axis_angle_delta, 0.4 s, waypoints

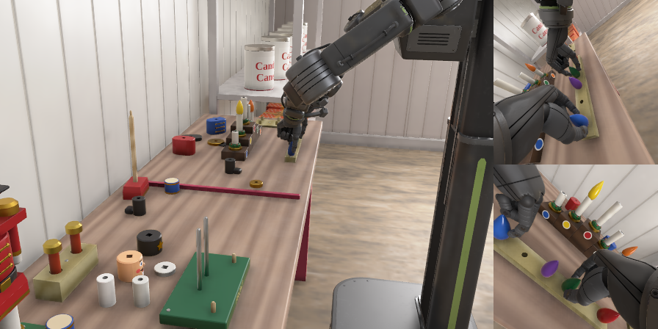R 388 -225 41, 0 0 -100, 100 0 0, 9, tips 13 23 105, 13 54 106, 5 36 63, -8 34 56, -18 32 50. L 384 -83 42, -1 0 -100, -34 94 1, 12, tips 13 -22 104, 13 -56 105, 6 -36 62, -8 -34 55, -18 -33 50. Base. Camera 249 1355 507, 18 -92 -34, -98 -19 1

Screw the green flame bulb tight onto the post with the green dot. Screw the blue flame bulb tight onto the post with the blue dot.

right position: 0.0 0.0 -0.1; gripper: 0.0; thumb: 0.1 1.1 -0.3; index: 0.1 -1.0 -0.3; middle: 0.0 0.0 -0.3; ring: 0.0 0.0 -0.3; little: 0.1 0.1 -0.2
left position: 0.0 0.0 0.0; gripper: 0.6; thumb: 0.0 -0.4 0.0; index: 0.0 0.1 0.0; middle: 0.0 0.0 0.0; ring: 0.0 0.0 0.0; little: 0.0 0.0 0.0
base: 0.0 0.0 0.0
